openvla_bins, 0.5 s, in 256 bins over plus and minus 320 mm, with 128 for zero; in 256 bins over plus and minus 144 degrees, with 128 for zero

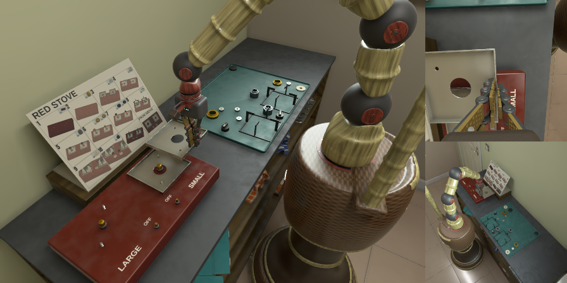R -60 -2 971, 3 73 68, 86 33 -40, 2. Base. Camera 816, -2 -74 -67

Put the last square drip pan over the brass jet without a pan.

97 162 92 128 128 128 0 128 128 128
